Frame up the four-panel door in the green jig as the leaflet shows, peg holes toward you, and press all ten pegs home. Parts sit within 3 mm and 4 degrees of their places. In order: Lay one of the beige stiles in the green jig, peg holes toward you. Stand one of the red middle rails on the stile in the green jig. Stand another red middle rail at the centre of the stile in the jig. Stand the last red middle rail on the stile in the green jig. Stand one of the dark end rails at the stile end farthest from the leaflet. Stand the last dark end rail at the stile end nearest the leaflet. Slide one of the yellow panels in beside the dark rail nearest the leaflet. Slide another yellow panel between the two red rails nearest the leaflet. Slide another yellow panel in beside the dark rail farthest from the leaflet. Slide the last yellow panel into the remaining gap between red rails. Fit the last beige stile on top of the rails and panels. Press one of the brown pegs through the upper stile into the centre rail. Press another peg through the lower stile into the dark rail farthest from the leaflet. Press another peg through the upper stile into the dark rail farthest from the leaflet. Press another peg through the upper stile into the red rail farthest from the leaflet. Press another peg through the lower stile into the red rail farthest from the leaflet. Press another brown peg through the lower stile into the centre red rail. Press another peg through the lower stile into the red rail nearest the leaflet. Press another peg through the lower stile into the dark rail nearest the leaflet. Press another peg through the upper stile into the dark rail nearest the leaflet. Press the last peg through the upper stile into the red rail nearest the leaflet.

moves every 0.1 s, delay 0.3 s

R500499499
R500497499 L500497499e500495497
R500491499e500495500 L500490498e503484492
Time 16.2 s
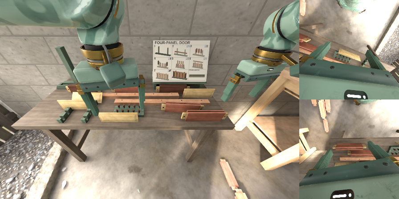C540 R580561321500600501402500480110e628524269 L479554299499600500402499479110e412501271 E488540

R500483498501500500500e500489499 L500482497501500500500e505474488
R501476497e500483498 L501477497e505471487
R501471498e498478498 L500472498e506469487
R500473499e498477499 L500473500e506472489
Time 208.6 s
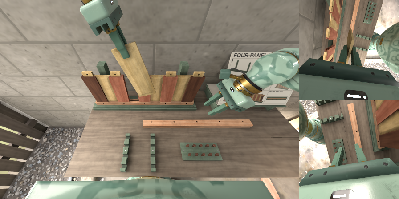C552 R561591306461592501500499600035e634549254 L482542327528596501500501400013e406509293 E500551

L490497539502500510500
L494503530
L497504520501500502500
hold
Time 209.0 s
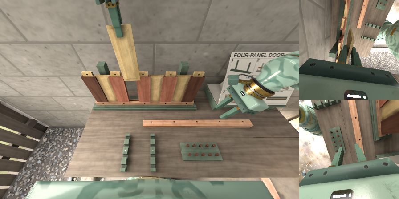C552 R572594304471596500500500600035e635546249 L474535348503600500500500400013e430498295 E500551

L499501502
L499500500
hold
L500501500
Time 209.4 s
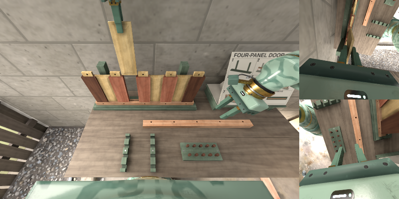C552 R572594304471596500500500600035e635546249 L474536355500600501500501400013e435500296 E500551

L500503500
L499504500
L499504500
L499505500
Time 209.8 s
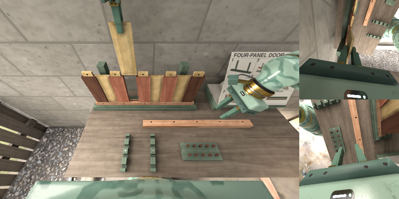C552 R572594304471596500500500600035e635546249 L473537355499600502500502400013e435500296 E500551

L500505499
L500505499
L500505500
hold
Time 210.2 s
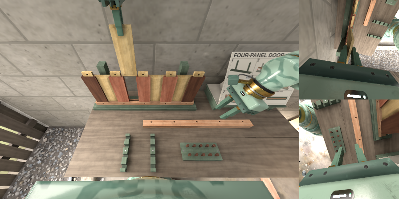C552 R572594304471596500500500600035e635546249 L473539356499600501500501400013e434501297 E500551

L500501499
hold
hold
L499508500
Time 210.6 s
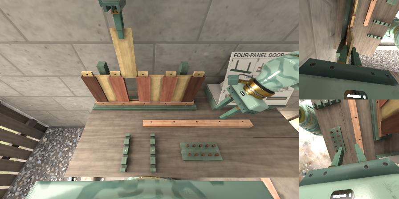C552 R572594304471596500500500600035e635546249 L473541356499600501500501400013e433502297 E500551

L499519500
L500528499
L500534499
L500536499
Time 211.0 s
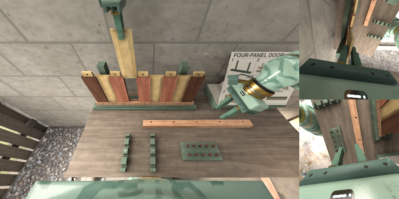C552 R572594304471596500500500600035e635546249 L473543356499600501500501400013e432503298 E500551

L500537499
L500537499
L500536499
L500536499
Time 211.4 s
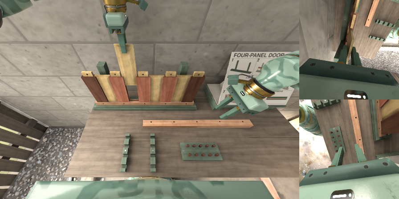C552 R572594304471596500500500600035e635546249 L473557356499600502500502400013e427510300 E500551

L500536499
L500536499
L500535499
L500529499
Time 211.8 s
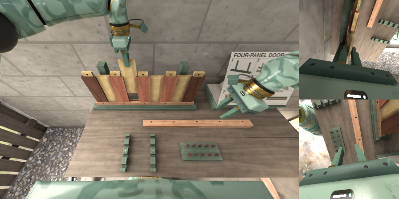C552 R572594304471596500500500600035e635546249 L473573356499600501500501400013e424518303 E500551

L500522499
L500515499
L500510499
L500505499
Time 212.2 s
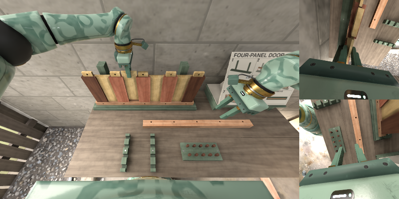C552 R572594304471596500500500600035e635546249 L473588355499600501500501400013e422526304 E500551

hold
hold
R498508503500500498505 L500500499500500500513
R495518506500500496515 L500498499
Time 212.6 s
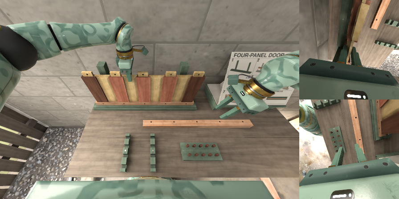C552 R572594304471596500500500600035e635546249 L473593355499600501500501400013e422529305 E500551

R492530510500500493500 L500488500
R490538513501500491511 L499476500
R489542515501500490500 L499465499
R489542516501500490500 L497461497500500500504
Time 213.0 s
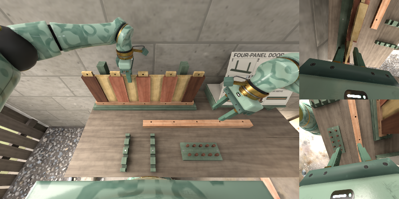C552 R571598306474597500500501600050e634548252 L474593355499600502500502400026e422529305 E500551

R488544516501500489500 L486470487500499500500
R489543515501500490500 L472487476500498500504
R491542511501500492500 L462500469500497500500
R494539507501500494500 L459506465500497500505
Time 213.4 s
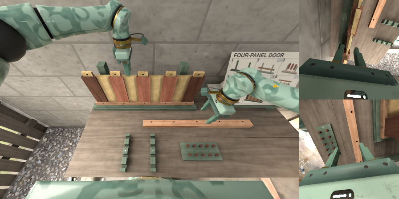C552 R566615312487599500500501600061e628557264 L473579355500600502500502400030e422521303 E500551

R497533503 L459509463499497500500
R499524501 L459510464499497500504
R500513500 L458510464499497500500
L457510463499497500505
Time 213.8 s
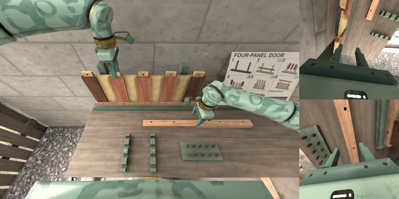C552 R563633317499600500500500600061e620566272 L459578343500600503503503400039e404519296 E500551

L458510463499497500500
L458511463499497501504
L458511464499497501500
L458510465499497501500
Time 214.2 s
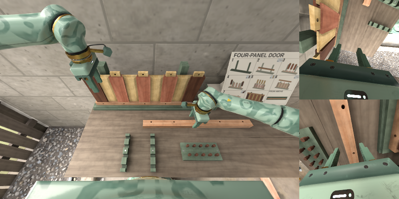C552 R562640317500600500500500600061e618569273 L442582328500600502507502400048e385522282 E500551

L458510464499497500500
L458510463499497500500
L458511463499497501500
L458511464499497501500
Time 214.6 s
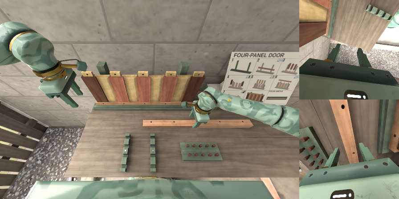C552 R562640317500600500500500600061e618569273 L424586313500600502511502401052e370528264 E500551

R500500500 L459510464499497501500
L460510465500497501500
L467508471
L476506479499498501500
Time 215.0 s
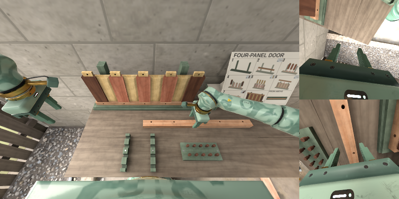C552 R562640317500600500500500600061e618569273 L404591296500600501516501401052e361541234 E500551

L487503489
L495501496
hold
hold
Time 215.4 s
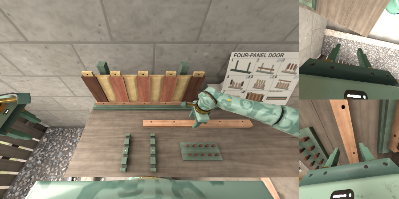C551 R562640318500600500500500600061e618569273 L392594286500600502519502402052e362547220 E500551

R500507500
R500514501
R501519500
R500521500
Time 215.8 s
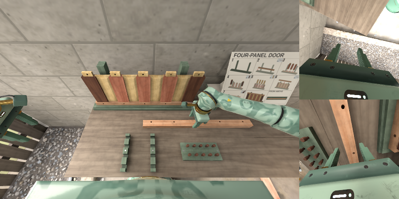C552 R562640317500600500500500600061e618569273 L391595285500600501519501402052e362547219 E500551

R500520500
R500517499
R500510499
hold
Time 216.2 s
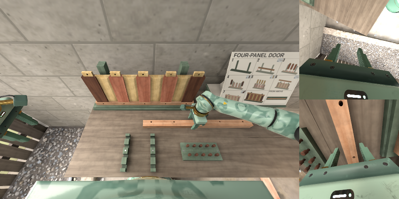C552 R562648318500600500500500600061e616573273 L391595285499600501519501402052e362547219 E500551

hold
R500499500500500500460
R500499500500500500460
R500499500500500500460
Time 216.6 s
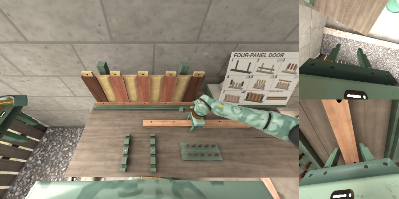C552 R562653318500600500500500600061e615575272 L391595285499600501519501402052e362547219 E500551

R500500500500500500490
R500500500500500500490
R500500500500500500490
hold
hold
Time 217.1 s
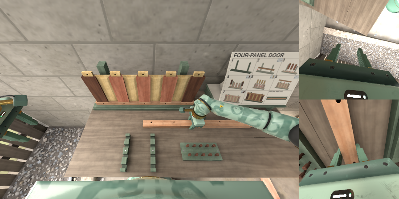C552 R562652318500600500500500600040e615575272 L391595285499600501519501402052e362547219 E500551

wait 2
R500491500
R500481500
R500468500
R500458499
R500453500
R500455500
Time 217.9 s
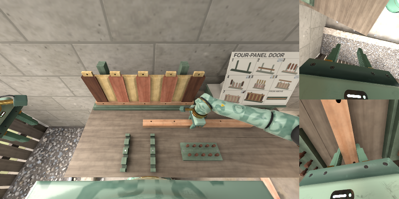C552 R562649318499600500500500600040e616573272 L391594285499600501519501402052e362547218 E500551

R500464500
R500475500
R500486500
hold
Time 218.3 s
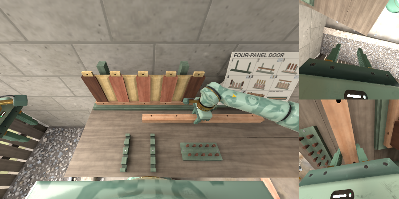C552 R562631318500600501500499600040e620565273 L391595285499600501519501402052e362547219 E500551

R500498500
hold
R500498499500500499500
B495499500
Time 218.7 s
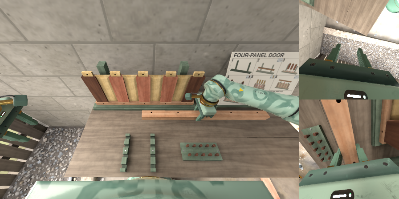C552 R562625318499600500500500600040e621562274 L391595285499600501519501402052e362547219 E500551

B485498500
R500498498 B475498500
B465497500
B455496499
B448495499
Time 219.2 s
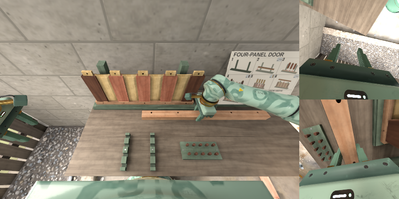C552 R562625317500600500500500600040e621562271 L391595284499600500519500402052e362547216 E500551

B441494500
B436493500
B433493499
B431493499
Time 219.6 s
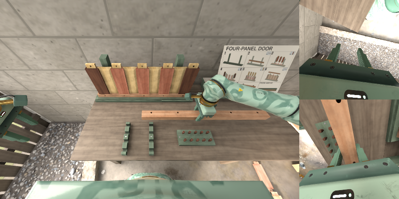C552 R562625317500600500500500600040e620562273 L391595285499600501519501402052e362547218 E500551

B432493499
B435493500
B438494500
B443494499
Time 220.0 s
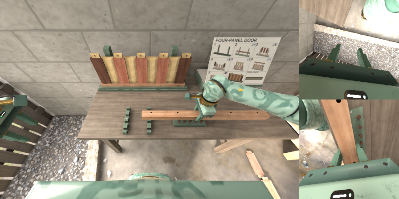C552 R562625318500600500500500600040e620562274 L391595285499600501519501402052e362547219 E500551

B450495499
B458496500
B468497500
B478498500
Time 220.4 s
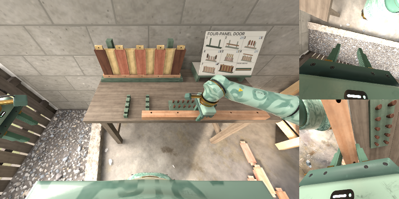C551 R562625318500600500500500600040e620562274 L391594285499600501519501402052e362547219 E500551

B490499500
hold
hold
hold
